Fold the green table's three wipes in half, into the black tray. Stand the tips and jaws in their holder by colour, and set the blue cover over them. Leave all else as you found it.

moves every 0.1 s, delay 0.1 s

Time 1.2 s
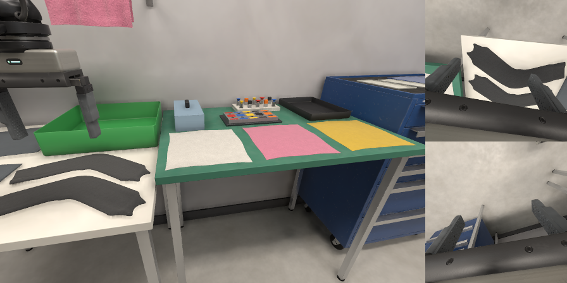C526 R610531301500600500400500495110e544477272 L436535324500600500400500495110e398494264 E497526

hold
E498510
E493535
E487568
E481596
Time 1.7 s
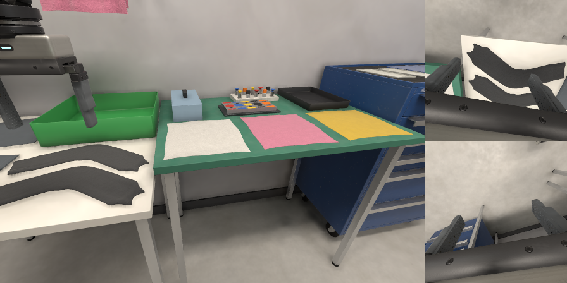C533 R609529304500600500400500492110e543474274 L433533323500600500400500492110e397491262 E496533

E478608
E480602
E485576
hold
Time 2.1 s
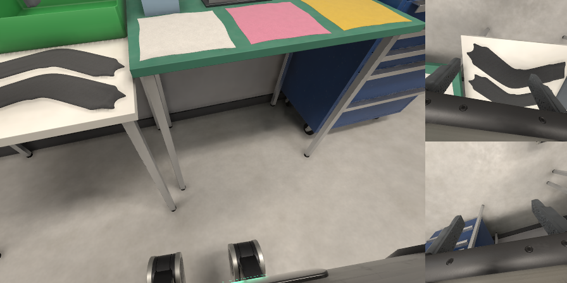C558 R602520318500600500401500484110e539465282 L426524322500600500401500484110e395482258 E491558

hold
hold
hold
hold
hold
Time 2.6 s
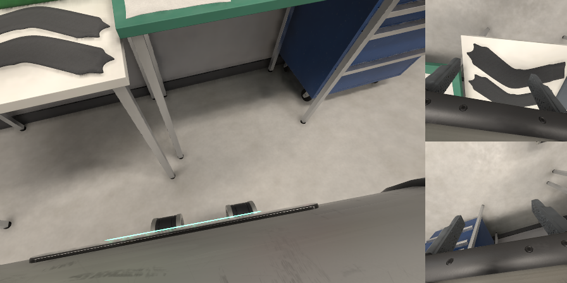C562 R600519320500600500402500483110e538464283 L424523322500600500402500482110e394481257 E490562

hold
R500499500 L500499500
R500495500e500495500 L500495500e500495500
R500489500e500489500 L500489500e500489500
R500484500e500483500 L500484500e500483500
R500479500e500480500 L500479500e500480500
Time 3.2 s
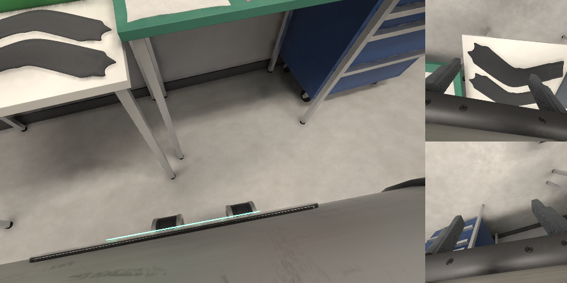C562 R600518320500600500402500483110e538465283 L424523322500600500402500482110e394482257 E490562

R500475500e500479500 L500474500e501478500
R500475500e500479500 L500475500e501478500
R500477500e501479500 L500477500e501479500
R500480500e500480500 L500481500e500480500
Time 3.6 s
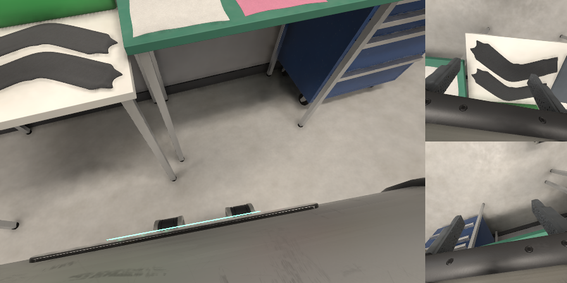C562 R600517320500600500402500483110e538464283 L424521322500600500402500482110e395481258 E490562

R500481500e500480500 L500481500e500480500
R500480500e500480500 L500480500e500480500
R500481500e500480500 L500481500e500480500
R500481500e500480500 L500481500e500480500
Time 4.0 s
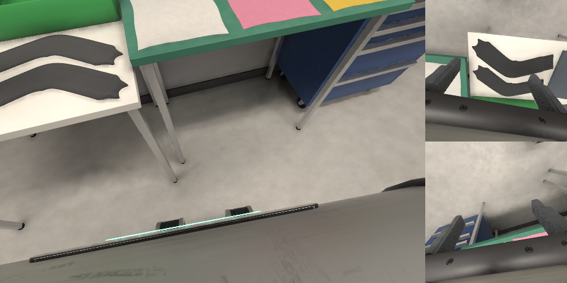C562 R601517320500600500402500483110e538464283 L424521322500600500402500482110e395481258 E490562

R500480500e500480500 L500480500e500480500
R500480500e500480500 L500479500e500480500
R500481500e500480500 L500480500e500480500
R500480500e500480500 L500480500e500480500
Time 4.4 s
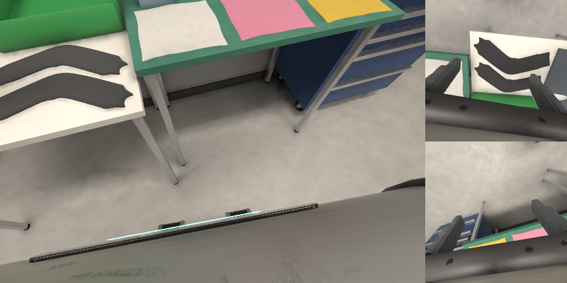C562 R601517320500600500402500483110e538464283 L424521322500600500402500482110e395481258 E490562

R500480500e500480500 L500481500e500480500
R500481500e500480500 L500481500e499480500
R500481500e500480500 L500481500e499480500
R500483500e500480500 L500483500e499481500
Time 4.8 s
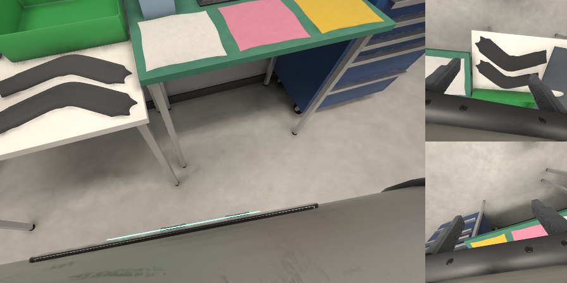C562 R601517320500600500402500483110e538464283 L424521322500600500402500483110e395481258 E490562

R500487500e499482501 L500488500e498483500
Re499490501 L500494500
hold
hold
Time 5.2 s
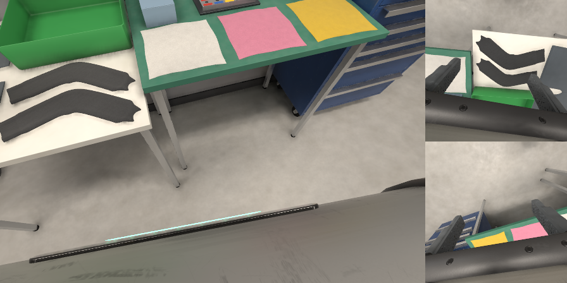C562 R601519320500600500402500483110e538464284 L424524322500600500402500482110e394481258 E490562

R500498500
hold
hold
E495490
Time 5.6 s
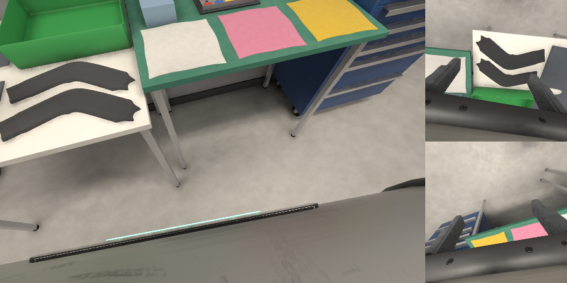C562 R600519320500600500402500483110e538464284 L424523322500600500402500482110e394481257 E490562

R500500500 E484466
E472438
E464421
E466426
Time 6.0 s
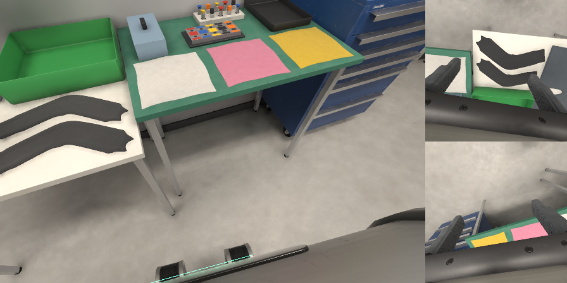C553 R594522325500600500403500475110e534467284 L418526314500600500403500475110e393484247 E486553

E477450
hold
hold
hold
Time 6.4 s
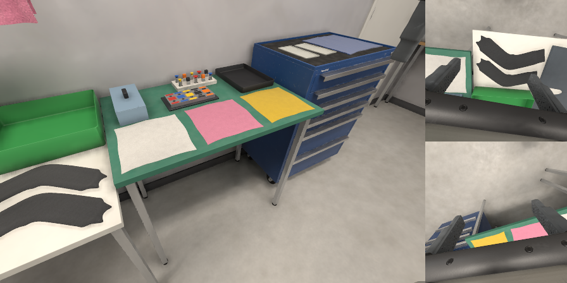C540 R584526331500600500406500466110e529471285 L410530303500600500406500466110e392488234 E480540

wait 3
B501500500
B508500500
B520500500
B534500499
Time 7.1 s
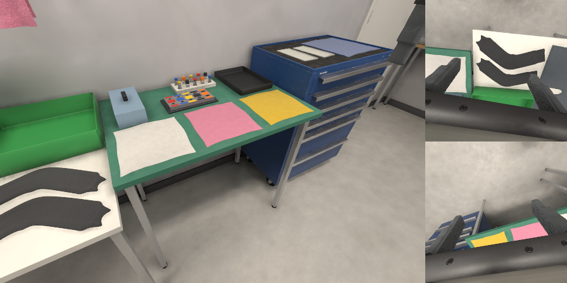C540 R584526332500600500406500466110e528472287 L410530302500600500406500466110e391489236 E480540

B546500499
B555500499
B559500500
B559500500
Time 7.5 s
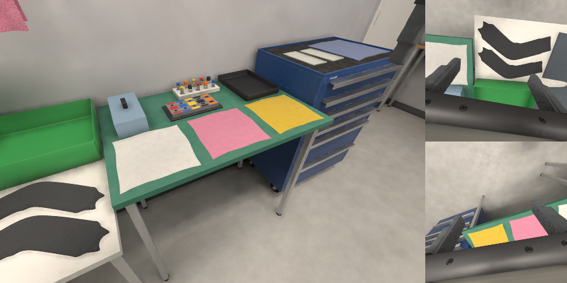C540 R584526332500600500406500466110e528471288 L410530302500600500406500465110e391489237 E480540

B554500499
B546500499
B536500500
B523500500
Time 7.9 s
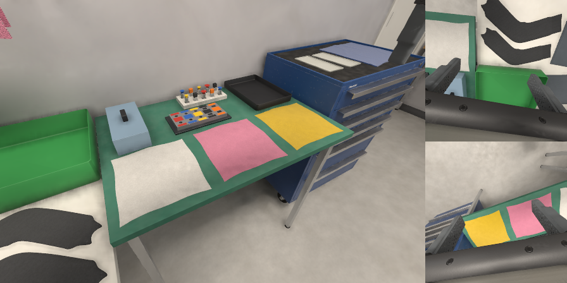C540 R584526332500600500406500466110e528471286 L410530302500600500406500466110e391489235 E480540

B509500500
hold
hold
hold
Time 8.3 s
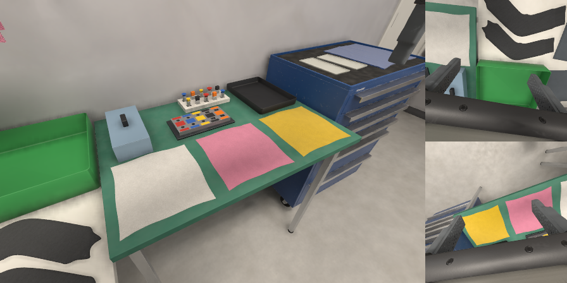C540 R584526332500600500406500466110e529471285 L410530302500600500406500466110e392489234 E480540

hold
hold
hold
L501502501500499500500
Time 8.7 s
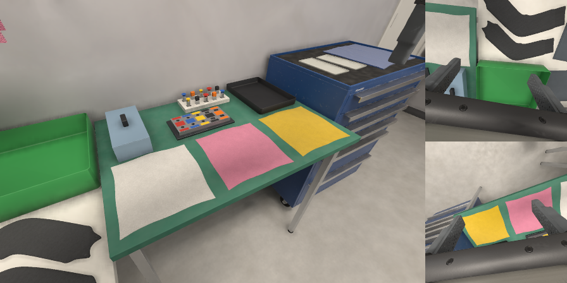C540 R584526332500600500406500466110e529471285 L410530302500600500406500466110e392489234 E480540

L502504502500497499496
L504508503499493498500
L506512505499490498496
L507515506499488497500
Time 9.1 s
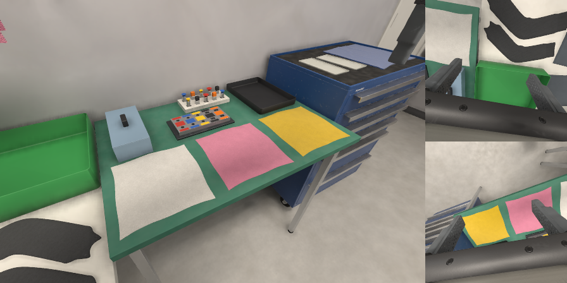C540 R584526332500600500406500466110e529471285 L412534304502600499410502457102e392489236 E480540

L508516507499487497497
L508516507499487497500
L509516507499487497496
L508516507499486496500
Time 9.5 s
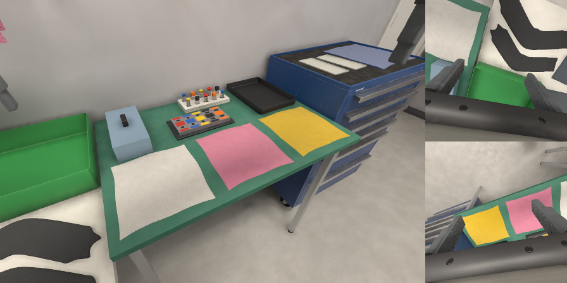C540 R584526332500600500406500466110e529471285 L416541307507600498420505440095e392491239 E480540

L508517508499486496496e502502507
L508517508499486497500
L509516508499487497496
L509516507499487496500
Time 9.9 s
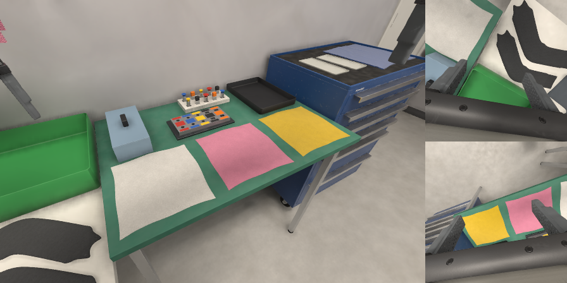C540 R584526332500600500406500466110e529471285 L419548310512599499435507424087e393492242 E480540

L508516507499486496496
L508517508499486497500
L508517508499487497497
L508516508499487497500e496512508
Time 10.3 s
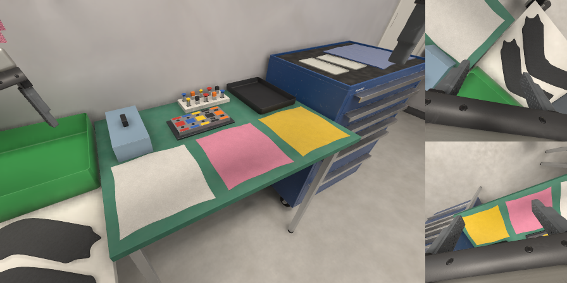C540 R584526332500600500406500466110e529471285 L423555314518598500453509412080e393494245 E480540

L508516507499486496496e494515508
L508517508499486496500e497511507
L508517508499486497496
L509516508499486497500
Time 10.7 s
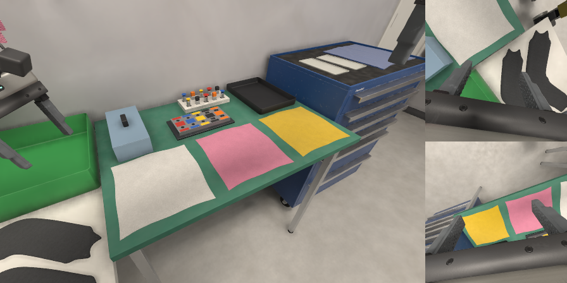C540 R584526332500600500406500466110e529471285 L426563317523597502473509404072e391499248 E480540

L509516508499487497496
L508516508499487496500
L508516508499486496497
L508516508499486497500
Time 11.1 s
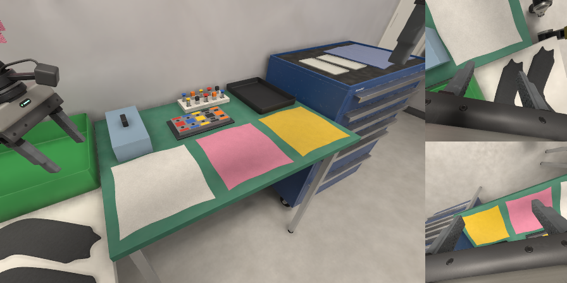C540 R584526332500600500406500466110e529471285 L430569320527596505491508401065e392501250 E480540

L508517508499487497496
L508516508499487497500
L508516508499486496496
L508516509499486496500
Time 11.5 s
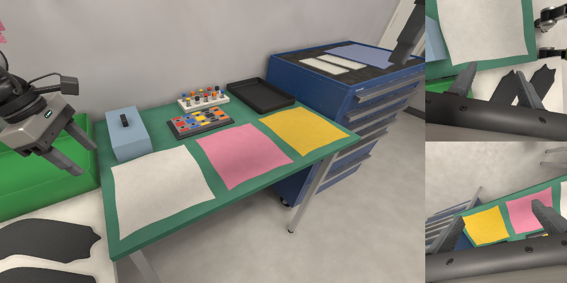C540 R584526332500600500406500466110e529471285 L433576324529595509512506401057e393504254 E480540

L508517509499486497496e500511507
L507517508499486497500
L507516508499487497500
L507514507499488497500e501509506
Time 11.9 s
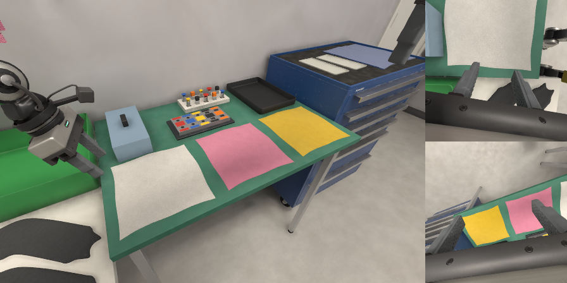C540 R584526332500600500406500466110e529471285 L437585328532594514536502407053e393508258 E480540

L506512506499490497496e499512505
L504509505500493498500e499508503
L502505503500495499500e500503502
L502502501
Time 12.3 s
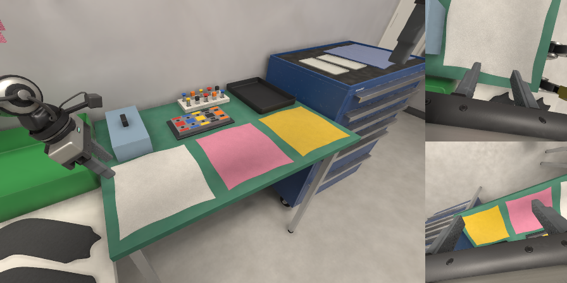C540 R584526332500600500406500466110e529471285 L439589330533593517547500412049e393512259 E480540

hold
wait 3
R501500500
R503501499
R505502498499501499500
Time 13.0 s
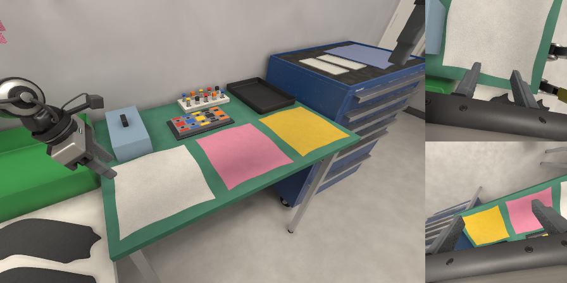C540 R584526332500600500406500466110e529471285 L439589330533593517547500412049e393512259 E480540

R507503498e499504506
R508503498499501498500e498506508
R510503497499501498500e498506508
R512503496499501497500e499506509
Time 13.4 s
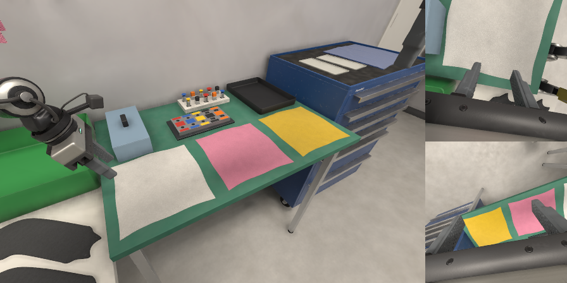C540 R587527331502600498406502467110e529473288 L439589330533593517547500412049e393512259 E480540

R514504495499501497500e500507510
R516504494498501497500e500508511
R517504492498501496500e500509513
R518503491498501495500e498510514
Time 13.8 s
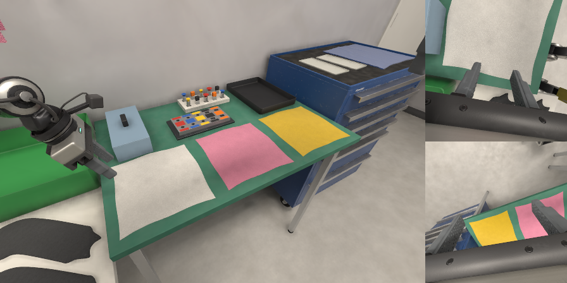C540 R594529328507600496405505468110e529477293 L439589330533593517547500412049e393512259 E480540

R519503490497502494500e499512515
R521502490497502493500e500514515
R522500488497501493500e500515516
R523498486496501492500e500516517
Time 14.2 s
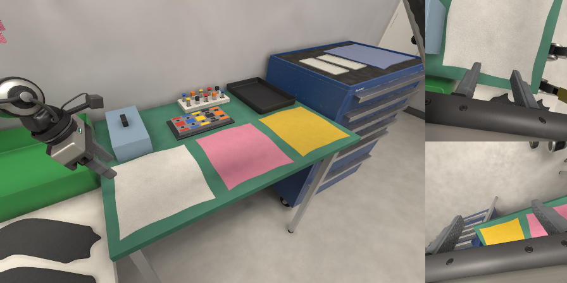C540 R601530324514599493405512470110e528481298 L439589330533593517547500412049e393512259 E480540

R523496485496501491500e499518518
R522493485495501490500e499520518
R521490484495500489500e500522517
R521488483494499488500e500524517
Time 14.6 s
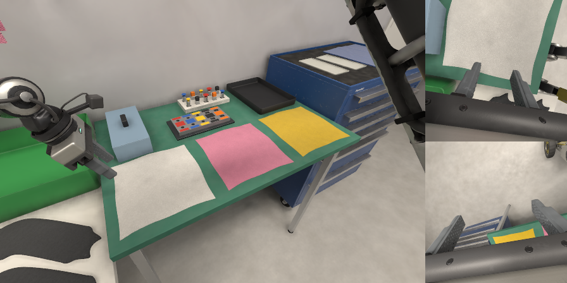C540 R612528317529595485408524470110e528491307 L439589330533593518547500412049e393512259 E480540

R520484483493499487500e500526518
R518480483493499486500e501527517
R515477484492499485500e501529516
R511473485490498484500e501533516
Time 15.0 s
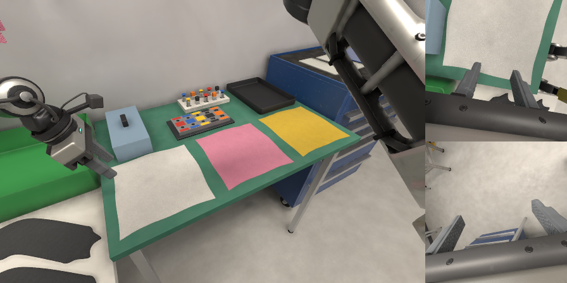C540 R621520309548585477414539465110e529502314 L439589330533593517547500412049e393512259 E480540

R507469487489497483500e500533514
R503466489488496482500e502535513
R497463492487495482500e504538512
R492461497485495481500e505539510
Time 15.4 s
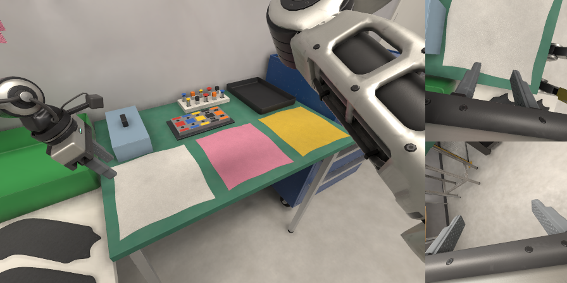C540 R623508305566568469427551455110e529514319 L439589330533593518547500412049e393512259 E480540

R485459502483495480500e503539507
R478459506482494479500e504540505
R471460511480494478500e506545503
R463463516479494478500e509544501
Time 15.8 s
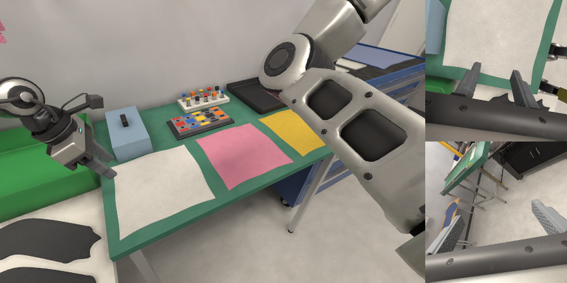C540 R615488306587531462451556433110e532536322 L439589330533593517547500412049e393512259 E480540

R455467522477493477500e510544498
R448472527475493476500e508546494
R440480532474494476500e510545491
R433489536473494475500e513546488
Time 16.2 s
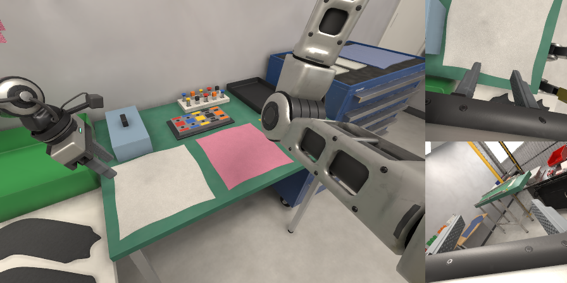C540 R594474316594485469477540411110e535555320 L439589330533593518547500412049e393512259 E480540

R427500538472493475500e514545485
R422511539472494474500e515543482
R419521537472494473500e517539481
R422529533474494474500e520532483
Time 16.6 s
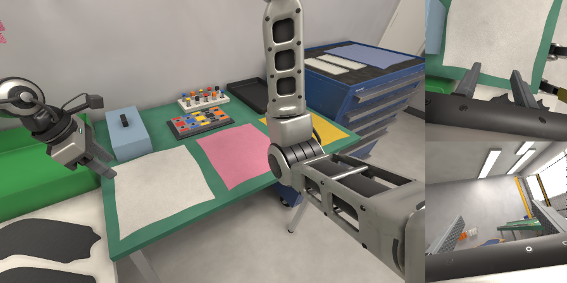C540 R561476333581442494496504400110e542574313 L439589330533593517547500412049e393512259 E480540

R427534528477494476500e523522487
R434537525480494477500e526513492
R440542523481495478500e528507495
R446550522480497477500e529503496
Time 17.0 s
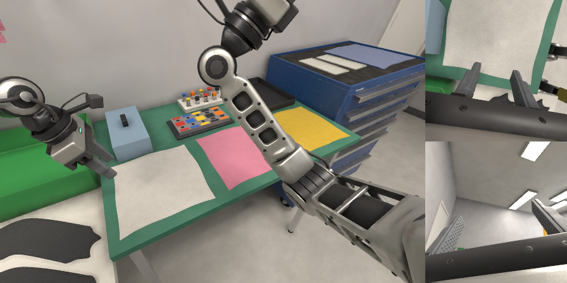C540 R529492345554420525500471404110e553581308 L439589330533593517547500412049e393512259 E480540

R451559520479499476500e529502496
R457570518478501475500e529501495
R462578516478502473500e528500494
R457579516480499467500e525497496
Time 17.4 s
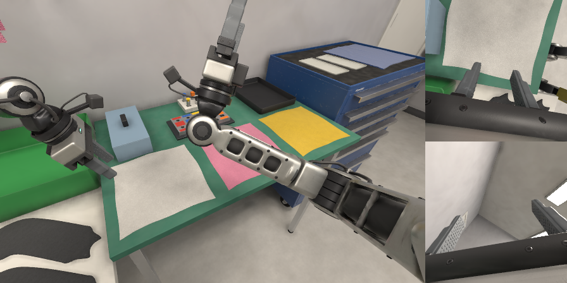C540 R508520353523418552484444419110e565582306 L439589330533593517547500412049e393512259 E480540

R442563518486491462500e515493502
R432536516492484465500e503491507
R432517512496481471500e494490510
R435510508498480475500e491489511
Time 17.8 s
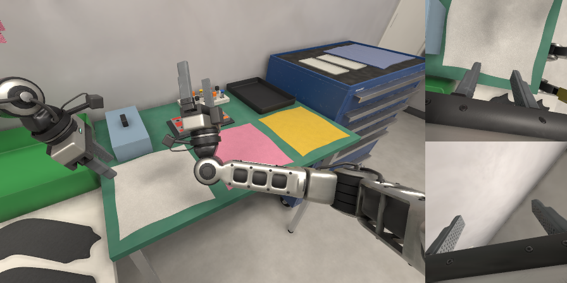C540 R483543360473429565465444425110e567578308 L439589330533593517547500412049e393512259 E480540

R440512505498481476500e490488511
R444516502497482476500e490488510
R448520499496482475500e490488510
R454522498496483475500e491488510
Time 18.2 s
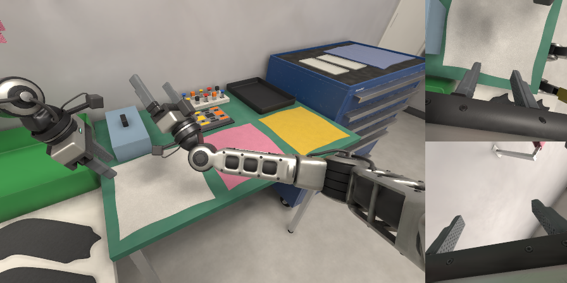C540 R460550362438446556467453418110e564575311 L439589330533593517547500412049e393512259 E480540

R461525497496484476500e491487510
R466527495495485476500e490487509
R472528495495486476500e490487508
R479530494495487476500e491487508
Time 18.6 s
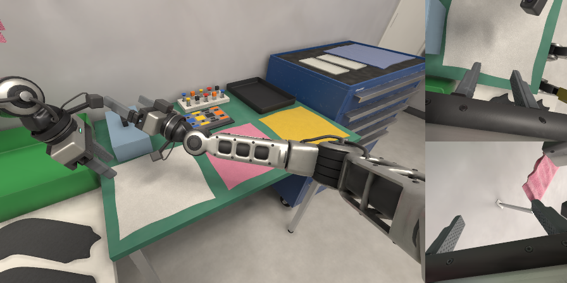C540 R441563360410482539471459413110e559568316 L439589330533593517547500412049e393512259 E480540

R486531495494488476500e492486507
R492530495494489476500e492486507
R497529495494490477500
R501529495494491477500
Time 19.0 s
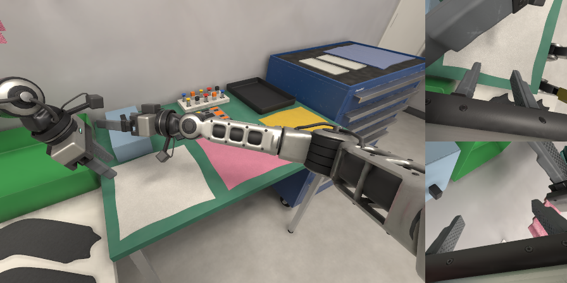C540 R436575358404514524473462412110e556564318 L439589330533593518547500412049e393512259 E480540

R506526494494492477500
R511523494494492478500e493489504
R515521495494493479500
R517519495494494479500
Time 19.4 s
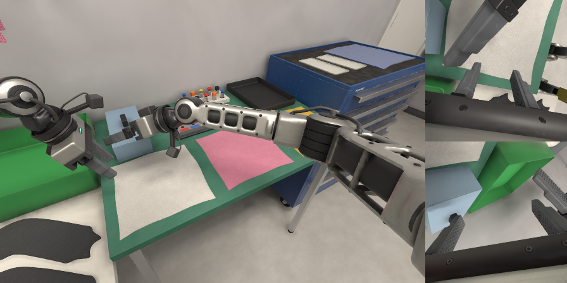C540 R439587356414550507471463412110e552557321 L439589330533593517547500412049e393512259 E480540

R519515495494494480500
R521513495494495480500e492489503
R523510495495495480500e492491502
R523507494497494481500
